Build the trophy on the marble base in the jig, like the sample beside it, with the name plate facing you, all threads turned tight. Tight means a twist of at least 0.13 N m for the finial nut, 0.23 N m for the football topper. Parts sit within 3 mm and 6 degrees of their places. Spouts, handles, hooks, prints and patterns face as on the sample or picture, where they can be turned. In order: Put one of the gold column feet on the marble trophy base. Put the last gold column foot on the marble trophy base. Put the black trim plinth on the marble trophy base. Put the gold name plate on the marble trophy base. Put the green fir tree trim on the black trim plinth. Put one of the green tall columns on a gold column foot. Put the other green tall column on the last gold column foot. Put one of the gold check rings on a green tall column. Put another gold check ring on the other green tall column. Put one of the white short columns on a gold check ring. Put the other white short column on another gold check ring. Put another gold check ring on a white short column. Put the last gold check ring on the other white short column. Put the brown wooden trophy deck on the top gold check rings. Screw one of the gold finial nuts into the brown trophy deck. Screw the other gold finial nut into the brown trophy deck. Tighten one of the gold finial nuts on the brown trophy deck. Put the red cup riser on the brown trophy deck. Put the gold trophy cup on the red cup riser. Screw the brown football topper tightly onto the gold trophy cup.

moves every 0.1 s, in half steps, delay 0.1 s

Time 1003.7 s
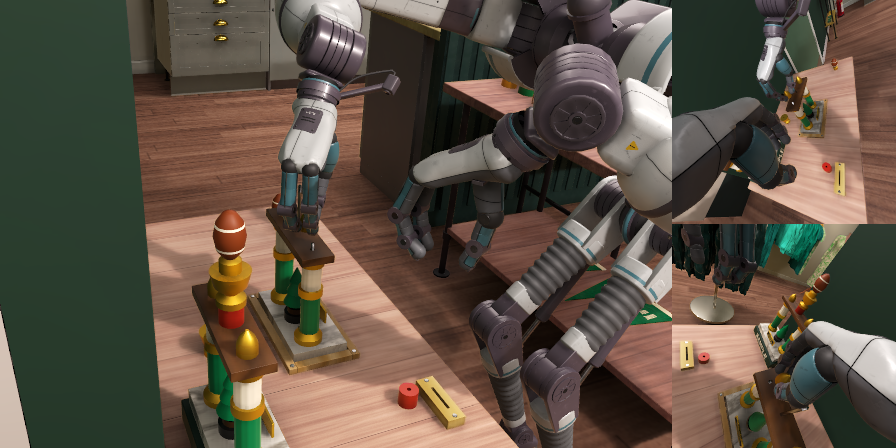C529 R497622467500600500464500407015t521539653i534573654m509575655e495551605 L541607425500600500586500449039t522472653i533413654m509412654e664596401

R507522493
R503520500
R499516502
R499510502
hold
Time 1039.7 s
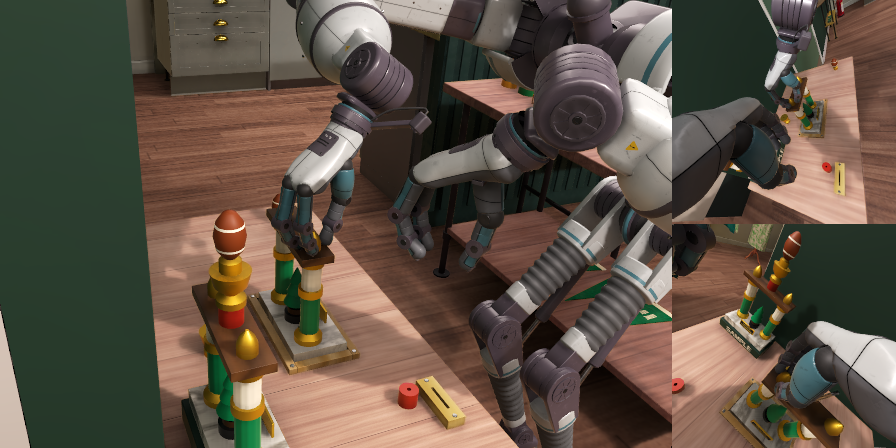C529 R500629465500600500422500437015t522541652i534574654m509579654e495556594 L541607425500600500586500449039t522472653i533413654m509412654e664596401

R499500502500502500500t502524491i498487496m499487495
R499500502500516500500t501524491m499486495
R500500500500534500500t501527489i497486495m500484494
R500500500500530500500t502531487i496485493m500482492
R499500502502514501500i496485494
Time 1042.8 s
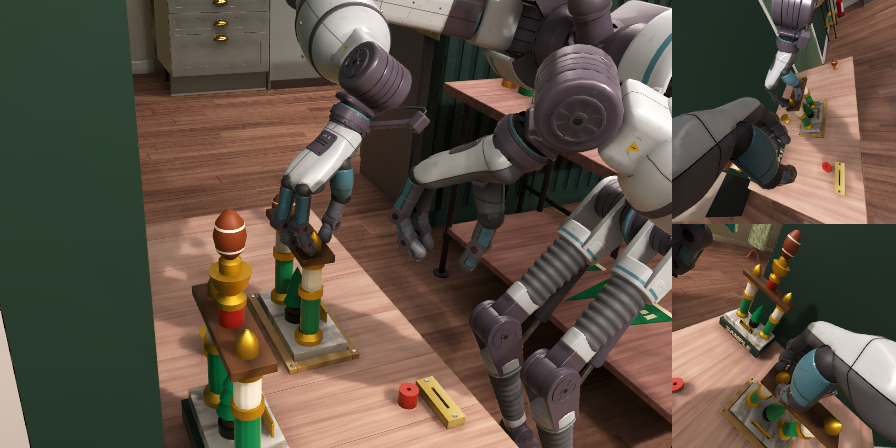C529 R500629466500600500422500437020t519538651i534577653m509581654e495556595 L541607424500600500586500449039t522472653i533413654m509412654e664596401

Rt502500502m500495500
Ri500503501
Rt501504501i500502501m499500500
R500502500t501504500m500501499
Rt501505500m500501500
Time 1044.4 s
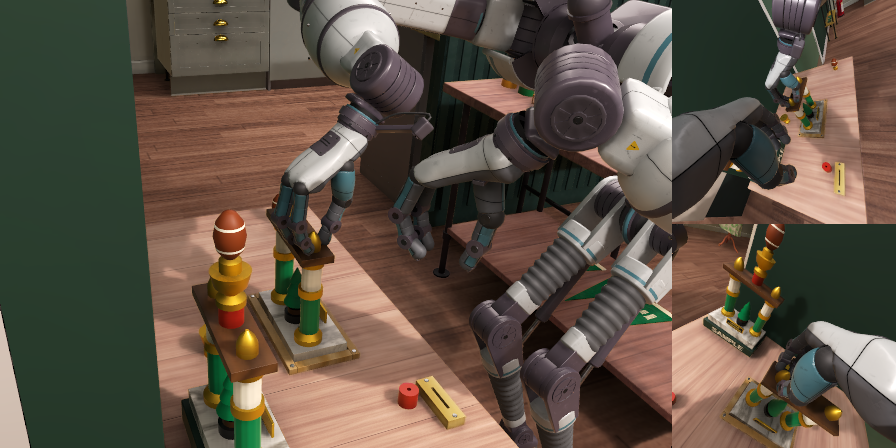C529 R500629466500600500413500451013t519544652i535578654m508577654e496556591 L541607425500600500586500449039t522472653i533413654m509412654e664596401

R498500499500516500500e505492482
R501500498500530500500
R501500498500528500500
R500500497500518500500
R498500499t510533485i496483494
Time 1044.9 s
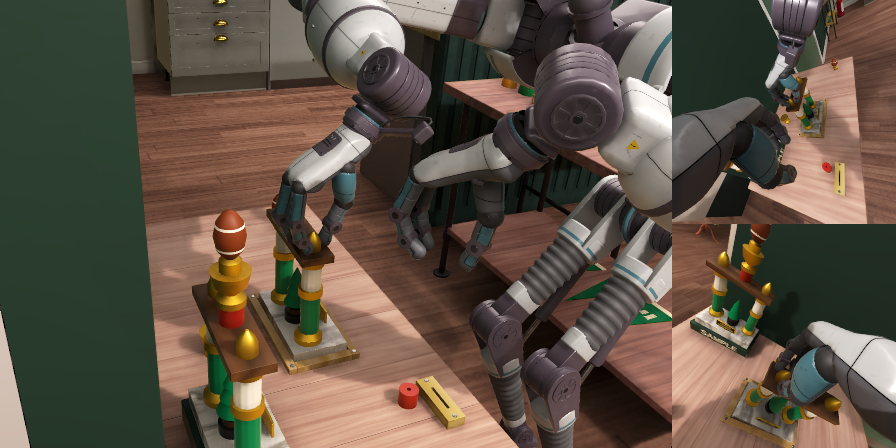C529 R500629466500600500407500464012t518545652i535578654m507577654e497555587 L541607425500600500586500449039t522472653i533413654m509412654e665595401

hold
hold
hold
R498500499500512500500
R498500499500522500500t512533485m500483492e507494480
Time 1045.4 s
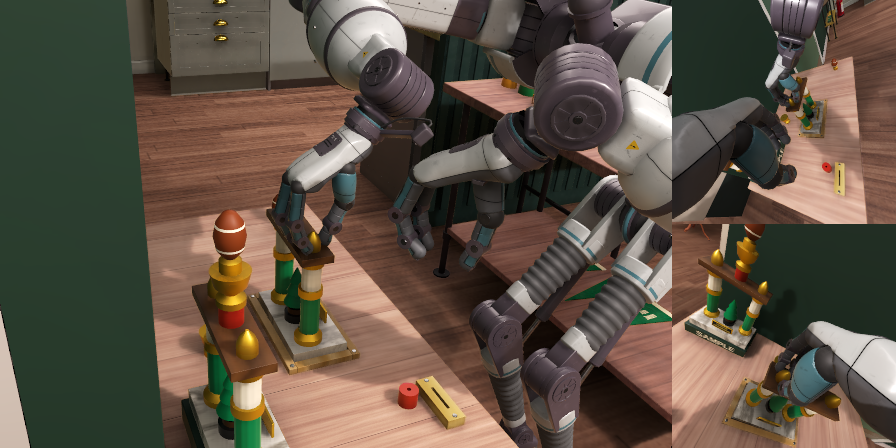C529 R500629466500600500405500467012t517545652i535577654m507577654e497555586 L541607425500600500586500449039t522472653i533413654m509412654e665595401

R498500499500518500500
hold
hold
hold
Rt510526490i496487495m500487494
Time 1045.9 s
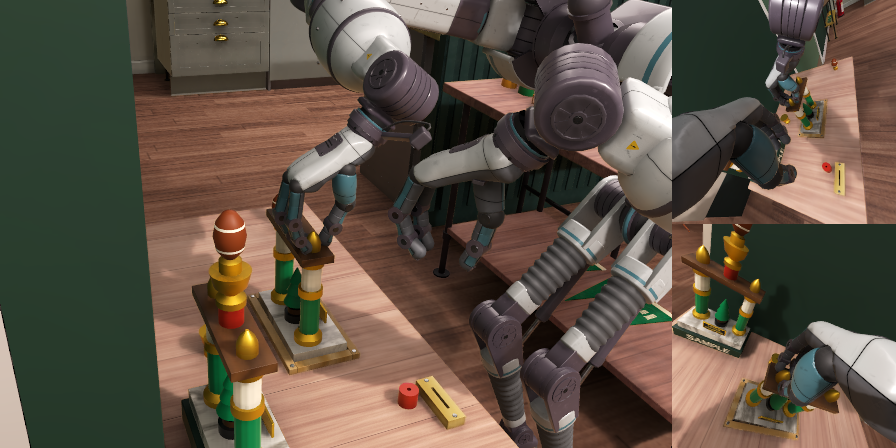C529 R500629466499600500403499476012t517545652i535577654m508576654e498554583 L541607425500600500586500449039t522472653i533413654m509412654e665596401

R498498499t504509498i499496499m500496499
R497496500t500499500i500501500m500501500
R496496499
R496498499500502500500i500501500m500501500
R496500499500494500500t500501499m500501500
R497500498501456498500t501500499i500503500m500503500e489504541
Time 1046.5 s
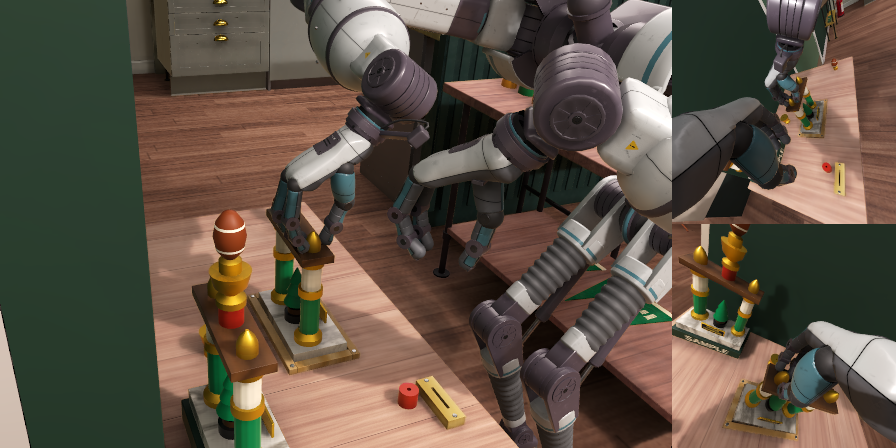C529 R500629466500600500403500477017t516541652i535579654m507578654e498554583 L541607425500600500586500449039t522472653i533413654m509412654e664596401

R498500499501414498500t501499499i500503500e479510583
R498500503498394499500i500502500e478516594
R498500503498396499500i500499500m500499500e486500583
R499498502496426499500m500499500e495486553
R503500502497464498500t500501500i500498500e495502531
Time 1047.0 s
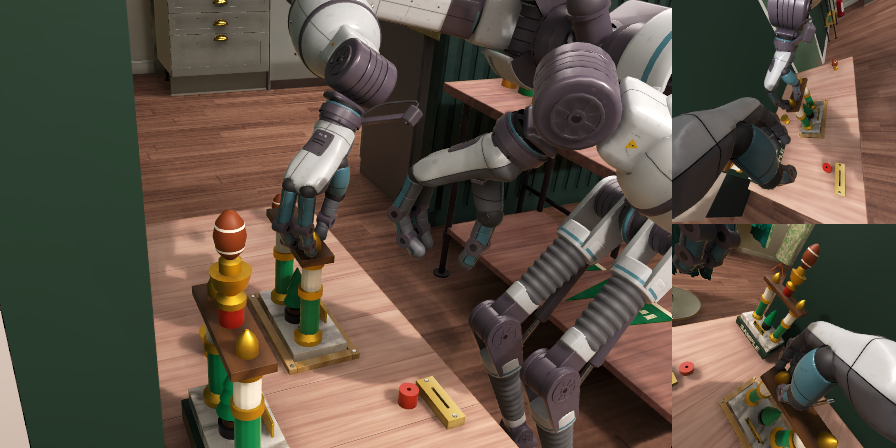C529 R499629466499600501443501418021t517539652i535581654m507580654e495555598 L541607425500600500586500449039t522472653i533413654m509412654e664596401

R503502502
hold
Rt500499500
hold
Rt504496502i498501501m502501501
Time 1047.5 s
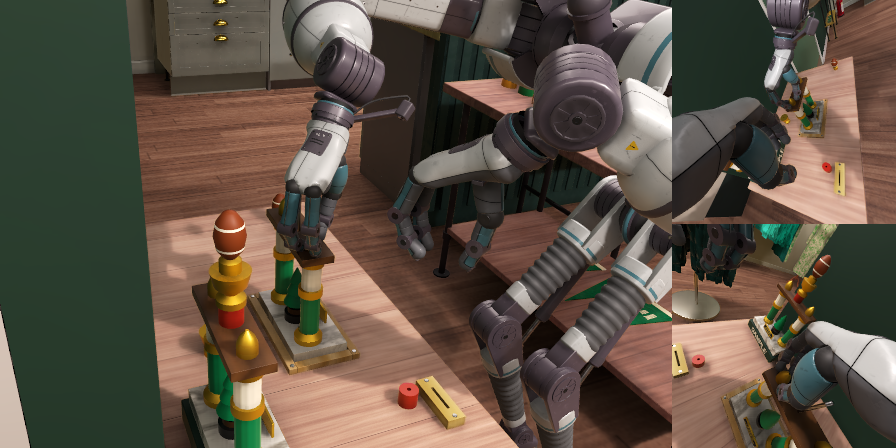C529 R500629466500600500450500413020t517539652i535579654m507580654e494555602 L541607425500600500586500449039t522472653i533413654m509412654e665596401

Rt504500502i498497501m502497501
Rt504502501i499496500m501501500
Rt501505500i500499500
Rt501505500
hold
Rt500505500
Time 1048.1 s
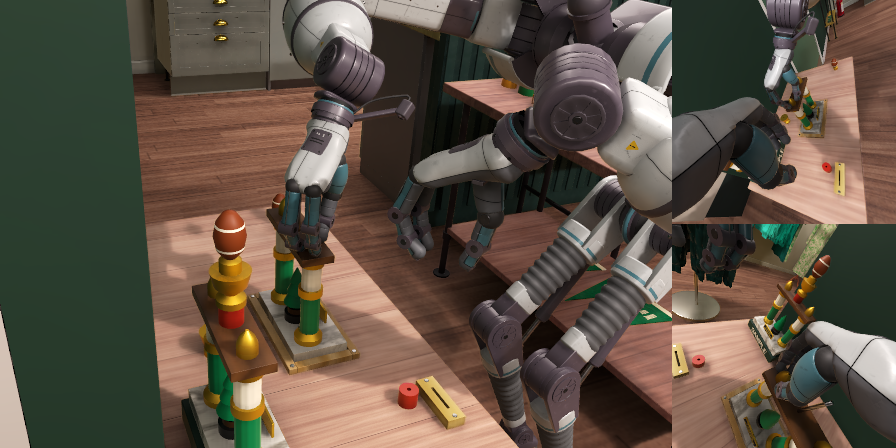C529 R500629466500600500450500413019t521541654i534579655m509581654e494555602 L541607425500600500586500449039t522472653i533413654m509412654e665596401

R500502500t501509497i499494498m500496498
Rt503523492i498487496m499489496
Rt505534485i497480493m499483493
Rt505535484m499483493
R500502500499514502500i497481493
R500500500499532502500
R498500499500532500500
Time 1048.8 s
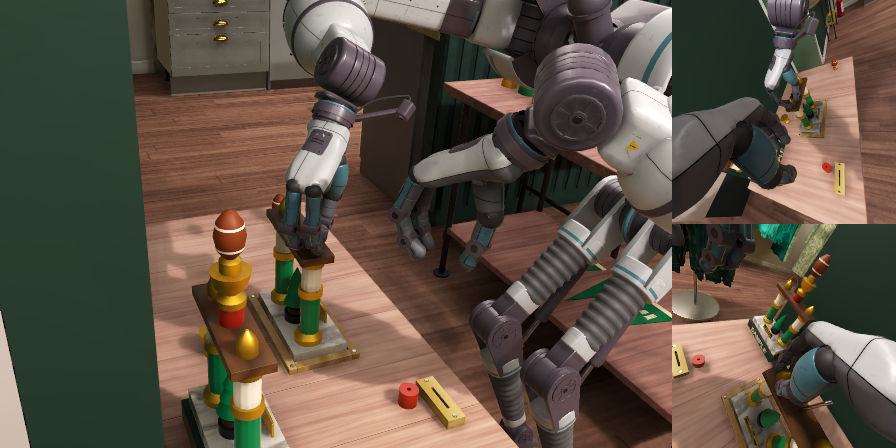C529 R500629466500600500448500415013t521544653i535576654m508579653e494555602 L541607425500600500586500449039t522472653i533413654m509412654e665596401

Rm500484493
R498500499
hold
R498500499500502500500
R498500499500516500500
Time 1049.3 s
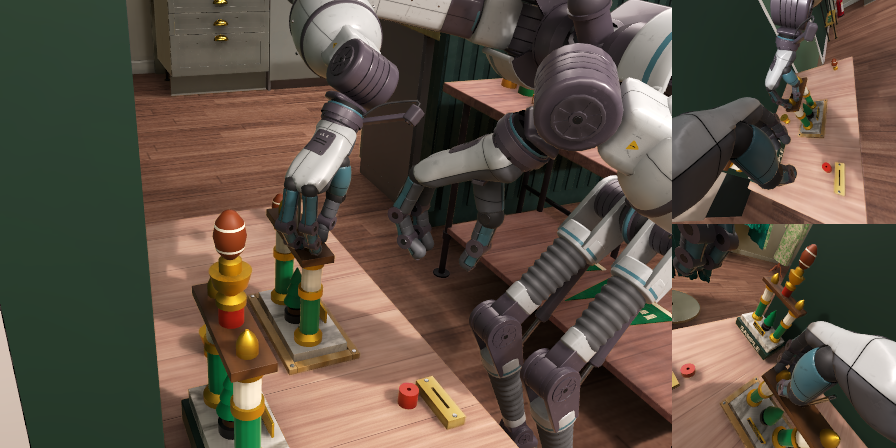C529 R500629466500600500436500423012t519545652i536575654m509579653e495555599 L541607425500600500586500449039t522472653i533413654m509412654e665596401

R500500500500532500500
R500500500502532501500e507488473
Rt510534485i495483494m499482493
hold
Rt513534485
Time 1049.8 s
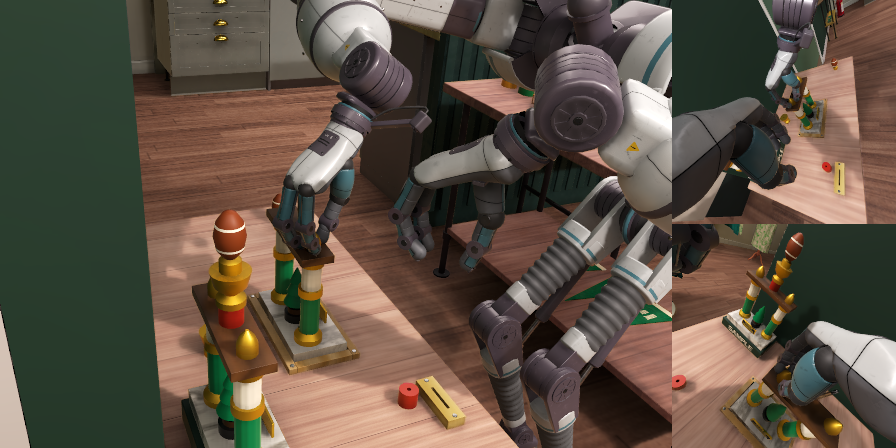C529 R501629466500600500424500435012t516545652i536574654m509580654e496553595 L541607424500600500586500449039t522472653i533413654m509412654e664596401

hold
R497502500500510500500
R500502500500520500500
R500500500500520500500
hold
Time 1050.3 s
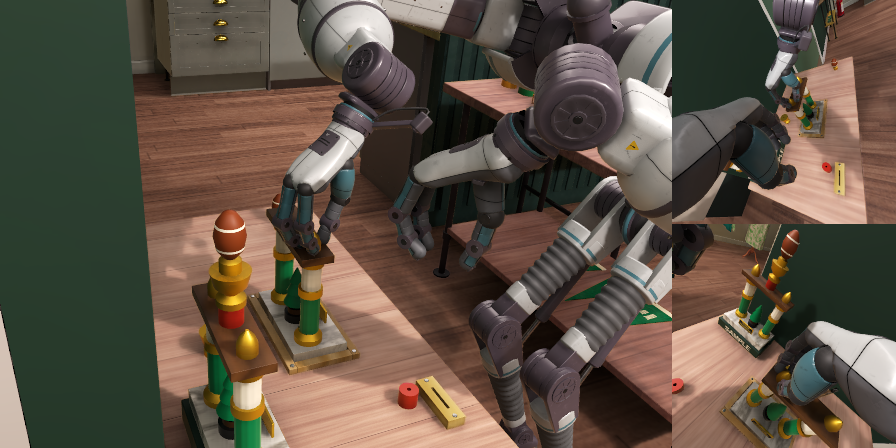C529 R501629466500600500420499440012t518545652i535575654m509580654e496553594 L541607425500600500586500449039t522472653i533413654m509412654e664596401

hold
hold
R500502500501538498500e511488459
R500502497501570498500t512534484i495482492
R501502498502558501500
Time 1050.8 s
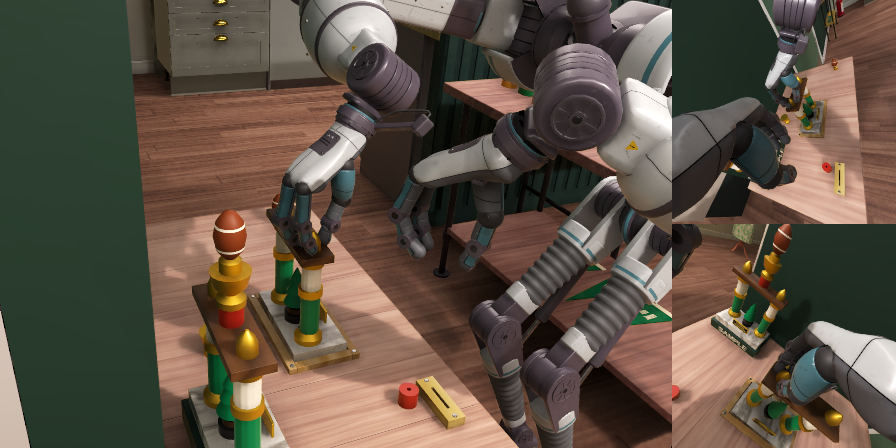C529 R500629466500600499413500451012t519545652i535575655m509579654e497552590 L541607425500600500586500449039t522472653i533413654m509412654e664596401

hold
hold
hold
R500500500500516500500
R501500498500532500500e510498468
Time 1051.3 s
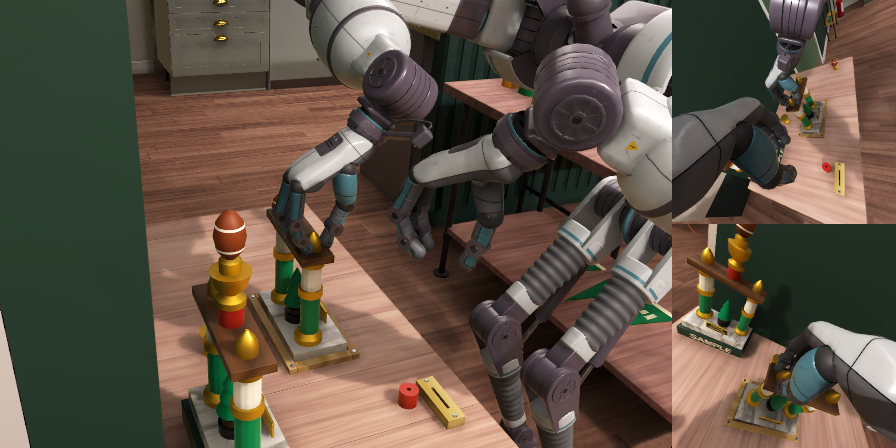C529 R501629465500600500404499474013t521545652i535577654m509579654e499552583 L541607425500600500586500449039t522472653i533413654m509412654e664596401

R500500497501546498500
R500500497501548498500
R500500500500534500500
hold
hold
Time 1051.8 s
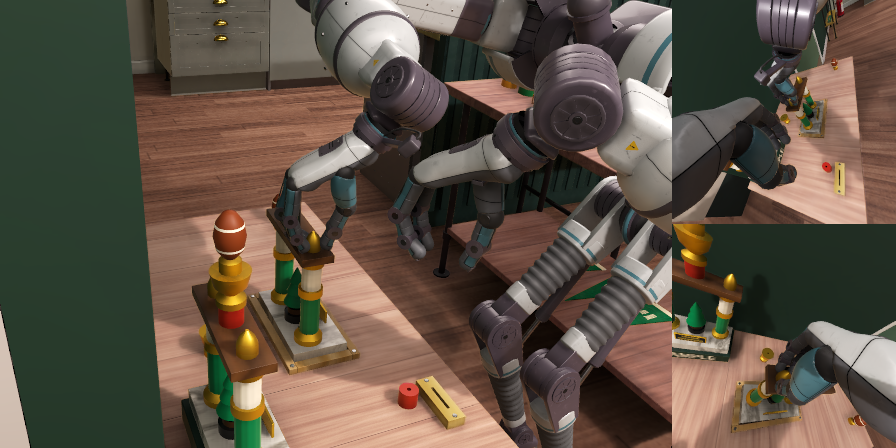C529 R501629465500600500400500506013t522545652i535577654m508579654e501553574 L541607424500600500586500449039t522472653i533413654m509412654e664596401

R500500500
R500500500501506498500e505494489
R498500499501538498500e514498466
R498500499500566500500
R501502498500554500500t507534485i496479492
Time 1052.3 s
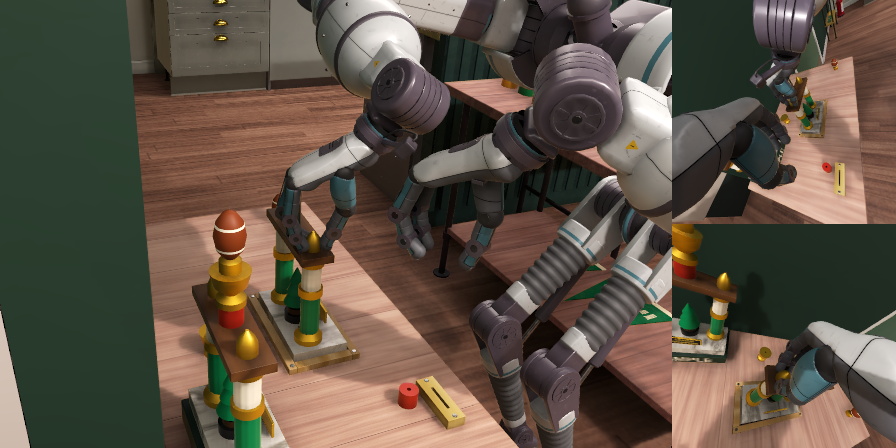C529 R501629465500600500401500516013t523544652i535577654m508578654e503552571 L541607425500600500586500449039t522472653i533413654m509412654e664596401

R502502501
hold
hold
R500500503t506526490i496486495m499486494
Rt502509497i499495498m500495498
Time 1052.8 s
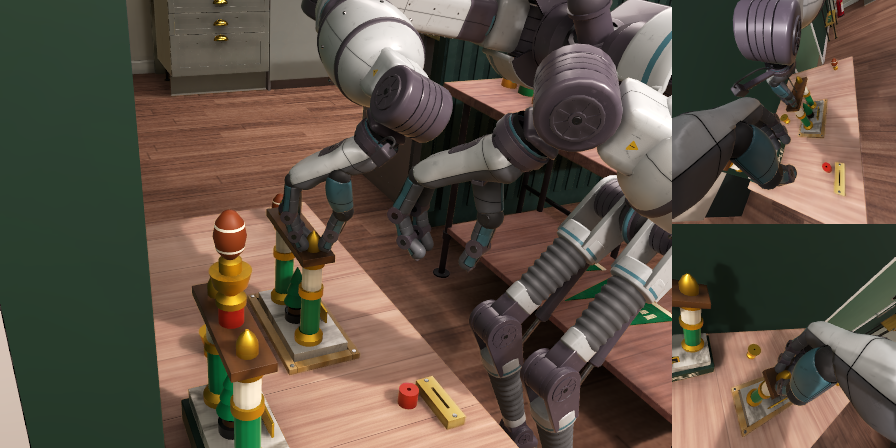C529 R501629464500600500408500538012t522545652i535575654m509580654e505554565 L541607425500600500586500449039t522472653i533413654m509412654e665595401

R497498505t500499500i500501500m500501500
hold
R495498507i500501500m500501500
R495500504500494500500t500501499i500501500m500501500
R495500504500458500500t500500499i500503500m500503500e488484535
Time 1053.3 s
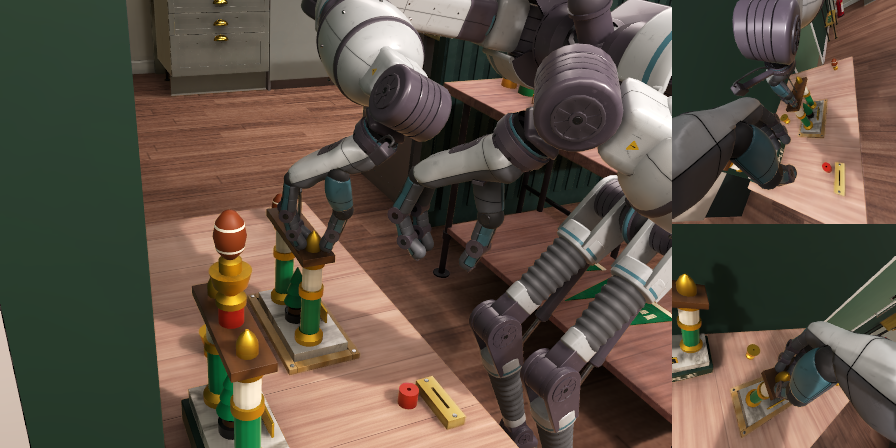C529 R500629465500600500408500539018t522541653i535577654m509581654e505554565 L541607425500600500586500449039t522472653i533413654m509412654e665595401

R496500502500418500500t499500499i500504500m500503500
R498498503500396500500i500502500m500502500e466484601
R499498504498392499500t499501499m500499500
R499498504498390499500t499502499i500499500m500498500e468504612
R499500502498392499500m500497500
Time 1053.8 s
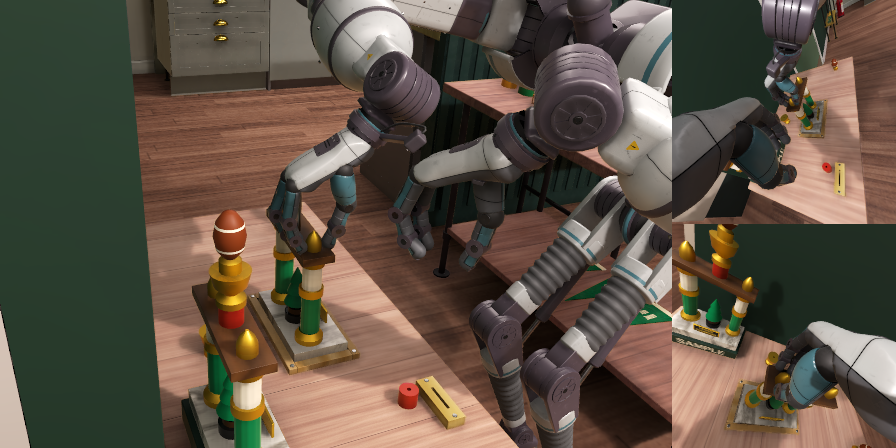C529 R500629465500600501403500476024t522538653i535580654m509583654e499552582 L541607425500600500586500449039t522472653i533413654m509412654e664596401

R500498500496400499500t499502499e479516593
R500500500497408498500e488504570
R499498502496428499500t499503499
R501500506496462499500
R503504507t500503500
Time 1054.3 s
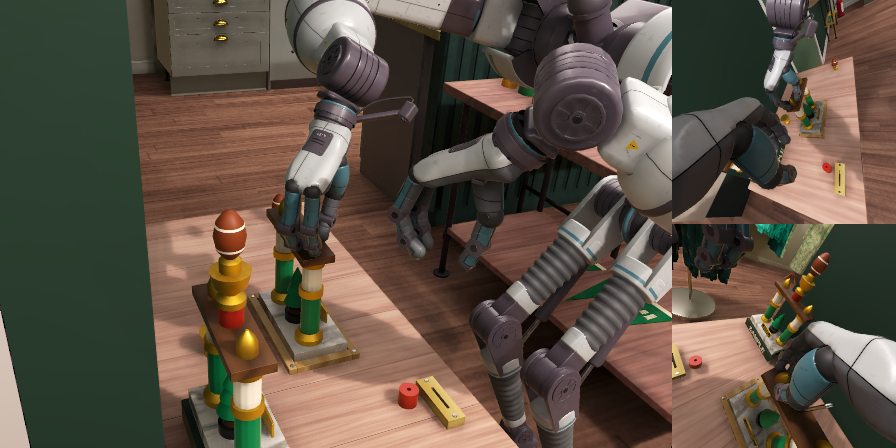C529 R500629466499600501451501413021t521538652i535579654m509581654e495553601 L541607425500600500586500449039t522472653i533413654m509412654e665595401

R503502502498496499500
Rt501500501
Rt501499501
hold
Rt500499501i498498500m500501500
Rt500502501i498496501
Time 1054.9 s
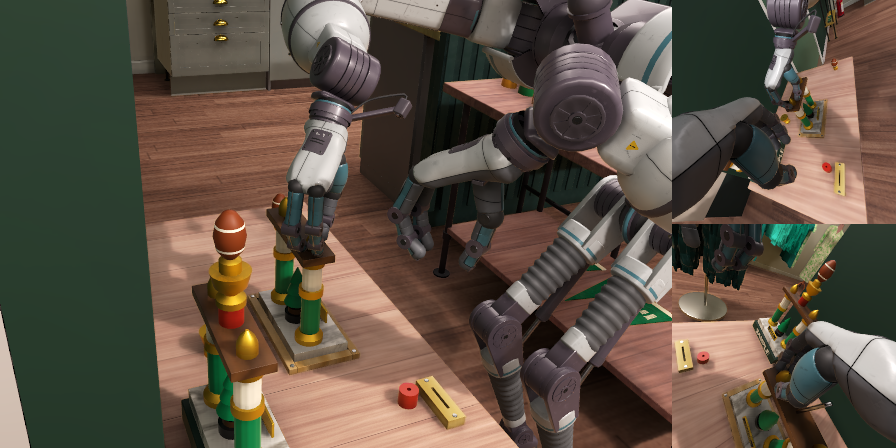C529 R500629466500600500456500410020t522540652i535579654m509581654e494555603 L541607425500600500586500449039t522472653i533413654m509412654e665595401

hold
Rt500503500i500501500
R499502502t501511497i499494498m500495499
Rt503524491i498487495m500488496
Rt505535484i497480492m499482492
Rt504532486i497481493m499484493
R500500500500510500500t503526490i497484495m499487495e503490492
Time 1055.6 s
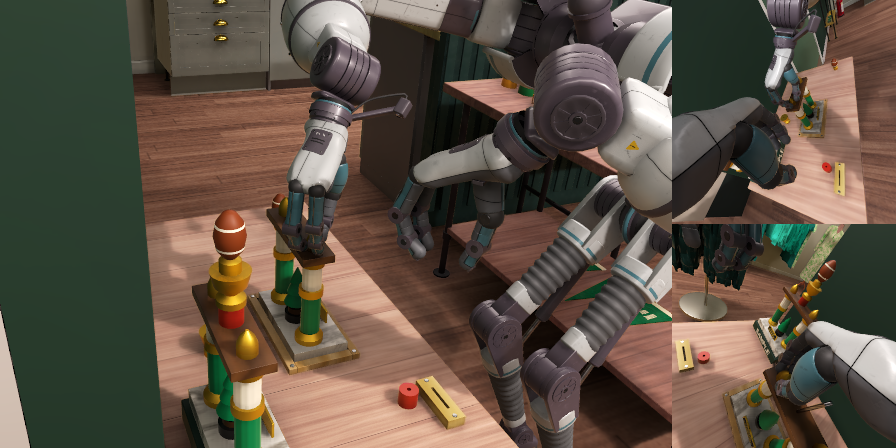C529 R500629467500600500457500410014t522544652i534577654m509580654e494555603 L541607425500600500586500449039t522472653i533413654m509412654e665595401

R500500500500528500500t503523491i497486496m500488496e505484482
R498500499500534500500
R498500499t504525490i497485495
R498500499502508501500
R499500502t506529488i497484494m499485494
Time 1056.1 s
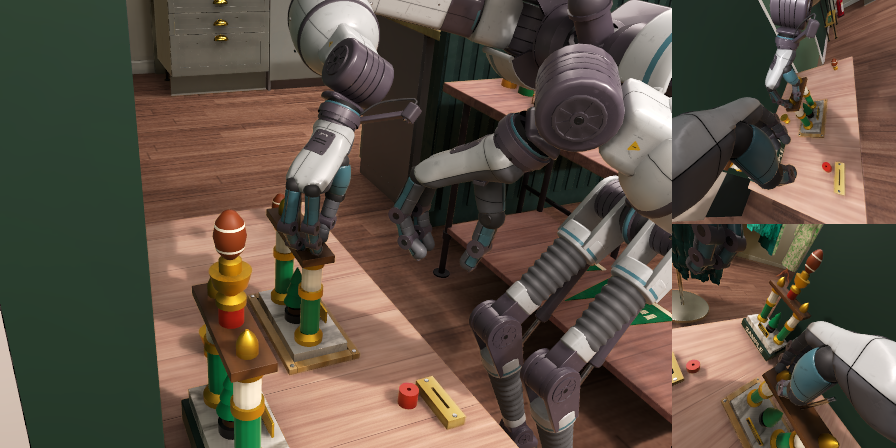C529 R500629466500600499442500419013t520544652i535576655m509580654e495553601 L541607424500600500586500449039t522472653i533413654m509412654e664596401

Rt507532486i496482493m499483493
R499500502500506500500t507534485
R500500500500522500500
R500500500500530500500i496482493
R500500500500524500500
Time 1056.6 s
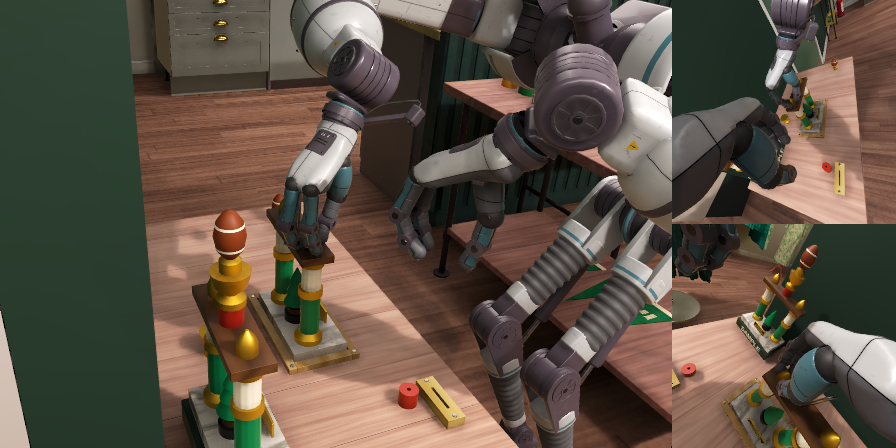C529 R501629466500600500434500425012t518545652i535575654m508580654e495552599 L541607425500600500586500449039t522472653i533413654m509412654e664596401

R499500502500512500500
hold
Rt510533485m500482492
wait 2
R500500500500516500500e505488486
R500500500500534500500
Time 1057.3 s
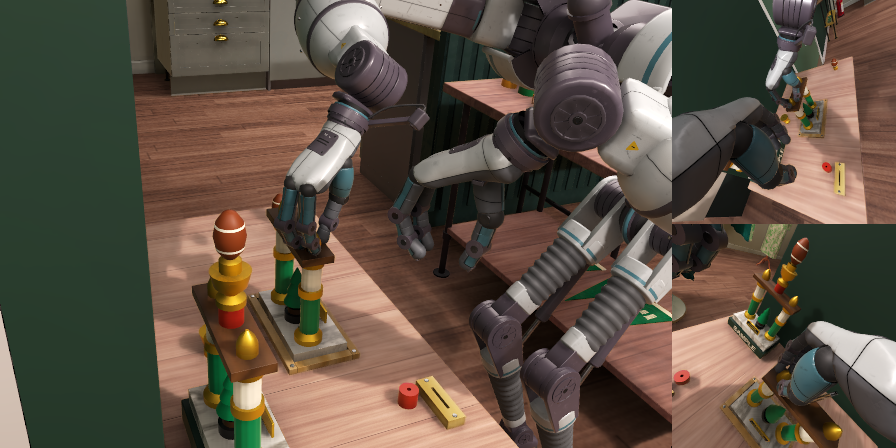C529 R500629466500600499429499430012t519545652i535575654m509580654e496552597 L541607425500600500586500449039t522472653i533413654m509412654e664596401

R500500500503546500500
R500502500503548500500
R498502503502534501500e510492465
Rt510532486m498478491
R497502505500504500500
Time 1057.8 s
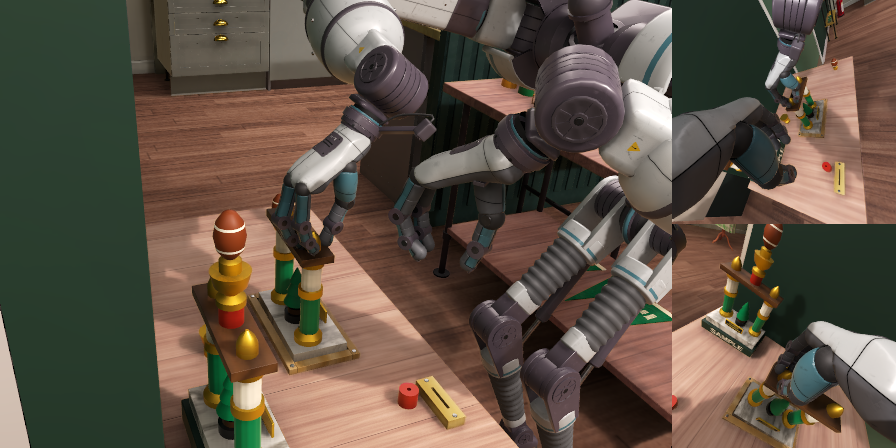C529 R501629465500600500410500456012t519546652i535573654m510582654e498550588 L541607424500600500586500449039t522472653i533413654m509412654e664596401

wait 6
Rt509526489i497488495m500482493
Rt503510497i499495499m500493498
Rt500499500i500501500m499500500
Rm499500500
R497502505m500501500
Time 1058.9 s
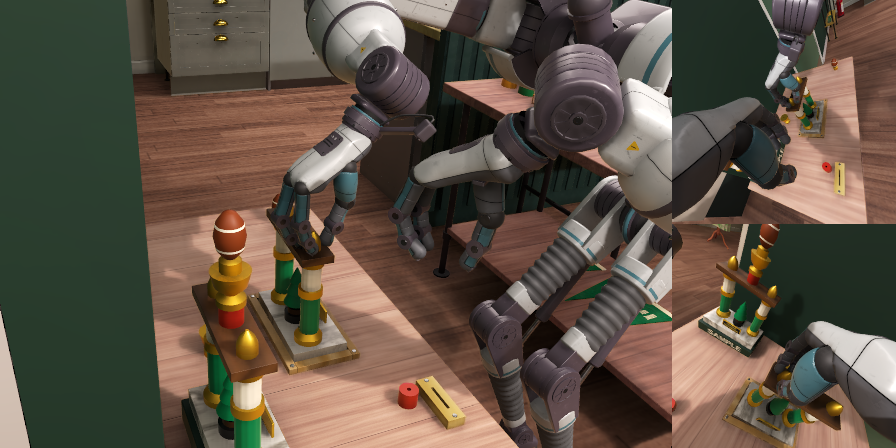C529 R501629465500600500410500457015t519544652i535575654m508583655e498549588 L541607424500600500586500449039t522472653i533413654m509412654e664596401

Rt501500500i499500500
Rt500498500i499501500m500503500
Rt500497500i499502499m500504500
Rm500503500
Rm500501500
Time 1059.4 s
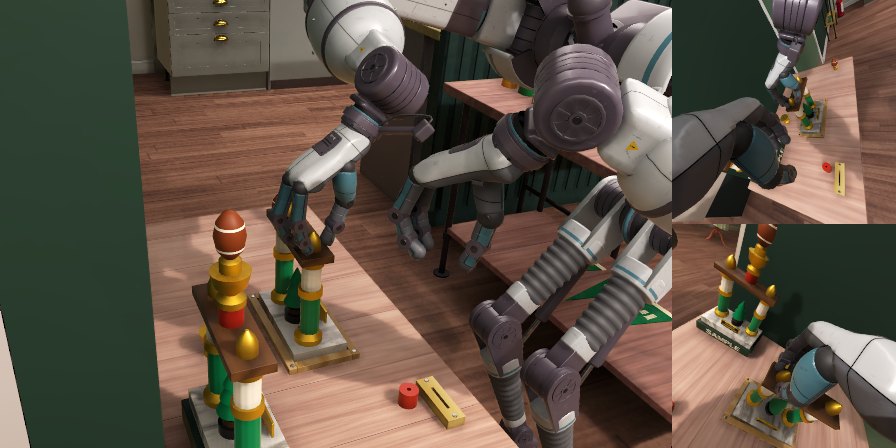C529 R500629466500600500409500458022t520541652i535579654m508586655e498549588 L541607425500600500586500449039t522472653i533413654m509412654e664596401

hold
hold
Rt500501500i499498499
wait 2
R502500501i500497500m500499500
R502498501500494500500
R500498500500460500500e491504538
R500498500501424498500
R497500505498434499500i500498499m500499500
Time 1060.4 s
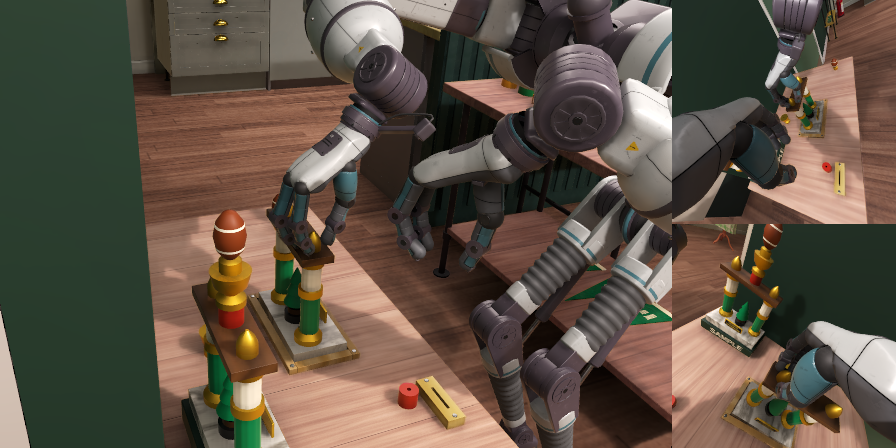C529 R501629465500600500414500448021t520541652i535578654m508586655e497550590 L541607424500600500586500449039t522472653i533413654m509412654e664596401

R494502508498468499500m500498500e493506534
Ri500499500m500498500e498500513
Ri499498500m500498500
Rm500498500
hold
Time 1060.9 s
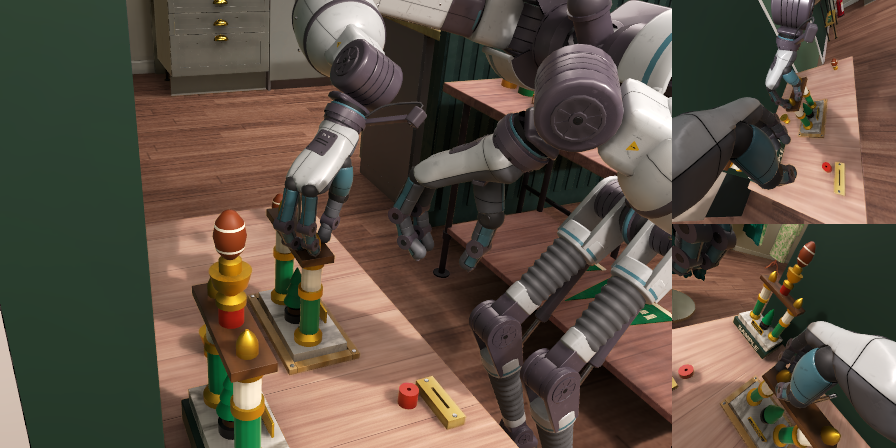C529 R500629466500600500434500425020t520541652i535578654m508583654e495552598 L541607424500600500586500449039t522472653i533413654m509412654e664596401

Rt502498501i498500500m501499500
Rt502501501i499501500m501496500
Rt501502501m501500500
Rt500504500i499500500
Rt500504500i499500500
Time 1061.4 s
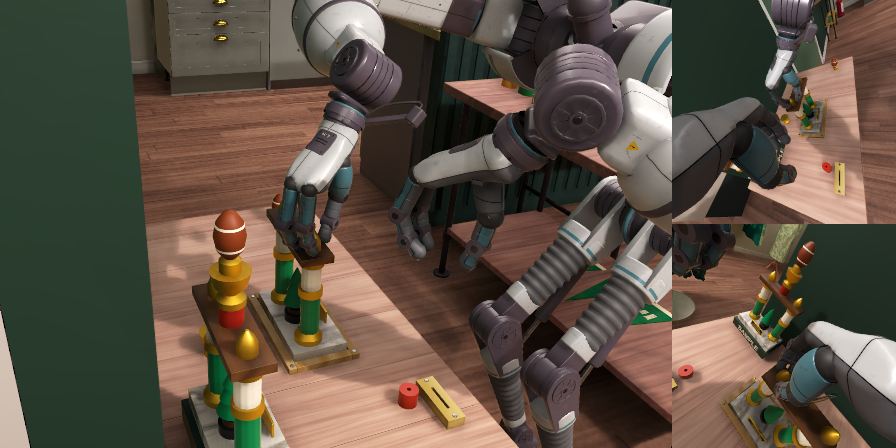C529 R500629466500600500433500425020t521541653i534580654m509582655e495552598 L541607425500600500586500449039t522472653i533413654m509412654e664596401

Rt500505500
hold
Rt500506500
Rt500505498i500497499m500497499
Rt502519493i499490498m499490497
Rt504532486i498483495m499483494
Rt505537483i497481494m499481492
hold
R498502499499514502500i497482494
R498502499499528502500
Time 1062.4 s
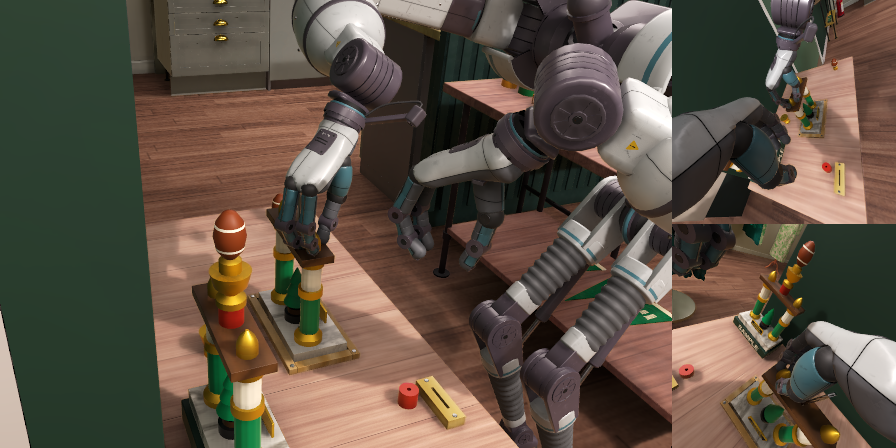C529 R500629467500600500433500425014t522546653i534580654m509581654e495552598 L541607425500600500586500449039t522472653i533413654m509412654e664596401

R500502497500538500500e507490469
R498502496500540500500
R498502499500530500500
R497502500
Rt510536483m499481492
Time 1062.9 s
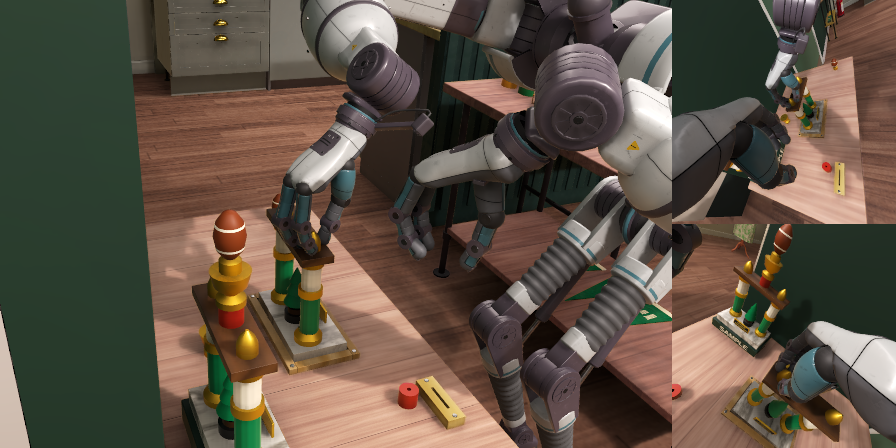C529 R501629466500600500416500446013t517547653i535578654m509582654e497550592 L541607424500600500586500449039t522472653i533413654m509412654e664596401

hold
hold
R497500500502518501500t511536483
R498500499502532501500e509490470
R498500499502526501500
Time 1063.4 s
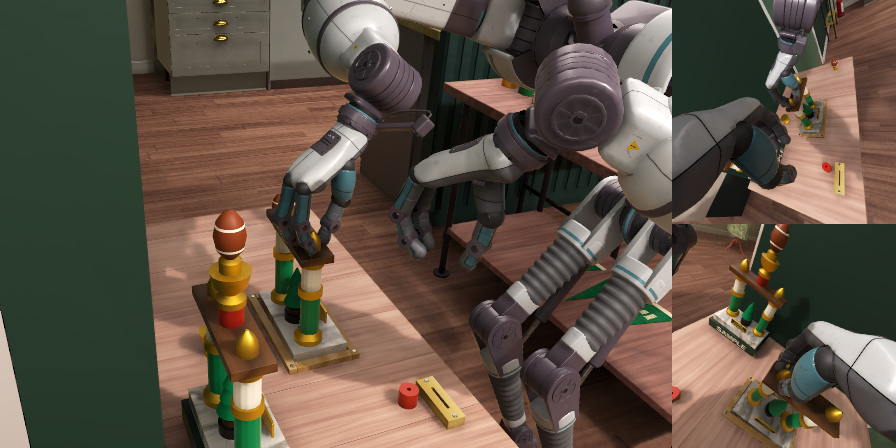C529 R501629466500600500413500450012t517547652i535578654m509581654e497550590 L541607425500600500586500449039t522472653i533413654m509412654e664596401

Rt512535483i496484494
hold
hold
Rt513535484
hold
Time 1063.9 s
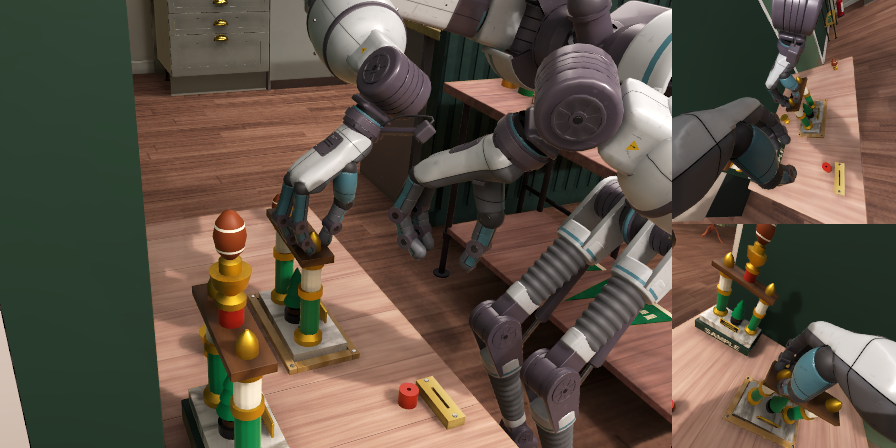C529 R501629466500600500408500460012t518547652i535577654m508582654e498549587 L541607425500600500586500449039t522472653i533413654m509412654e664596401

Rt510527489i497488496m500485494
Rt503510497i499496499m500495498
Rt499500500i500501500m500501500
Rt499500500
Rt499500500i499501500
R499502502t500500499m500501500
Rt500498499i500502500m500503500
Rt500497499i500504500m500504500
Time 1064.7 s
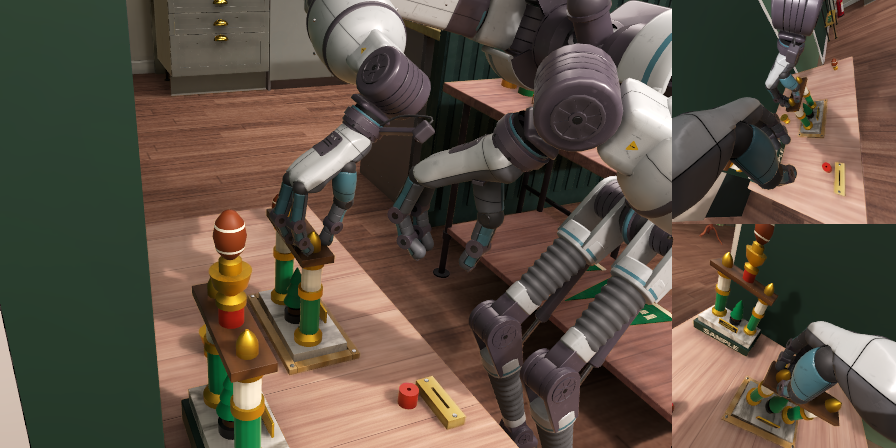C529 R501629466500600500408500460018t518544653i536580654m509584655e498549587 L541607425500600500586500449039t522472653i533413654m509412654e664596401

hold
Ri500504500
hold
Rt500501500
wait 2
R500500500t502492501i499504500m500505500
R500498500t503490501i498505500
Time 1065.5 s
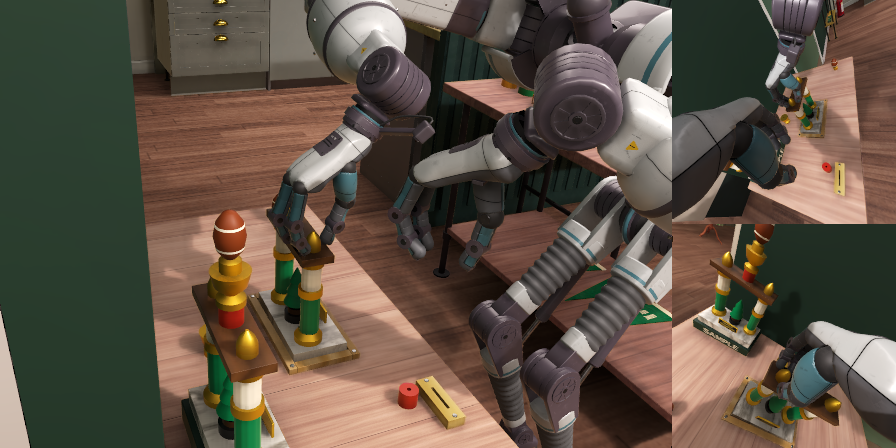C529 R501629466500600500408500460023t518542652i536584654m509587654e498549587 L541607425500600500586500449039t522472653i533413654m509412654e664596401

Rm500505500
Ri499500500m500501500
Ri500497500m500498500
Rt501499500i500496500m500496500
R500498500
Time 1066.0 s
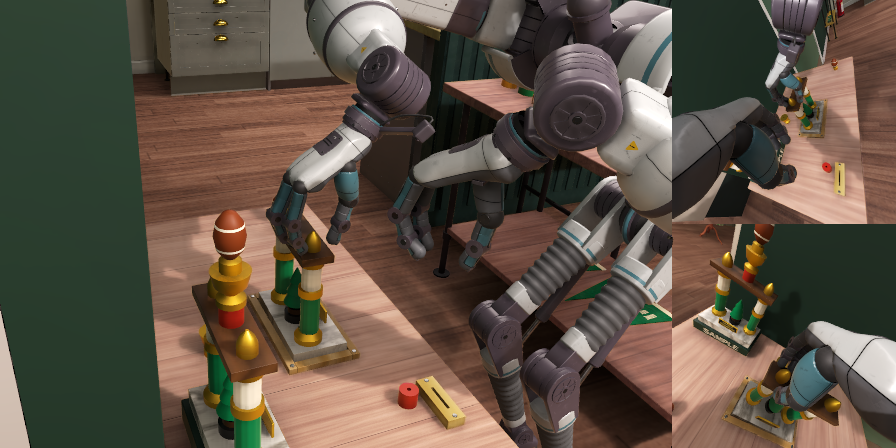C529 R501629466500600501408500460037t521532653i534588654m509591654e498549587 L541607425500600500586500449039t522472653i533413654m509412654e664596401

R500494500i500498500m500497500
R500474500500496500500m500497500
R500452500500490500500m501497500e502474518
R499426502498482499500m501497500e504460529
R497410508498474499500m500498500
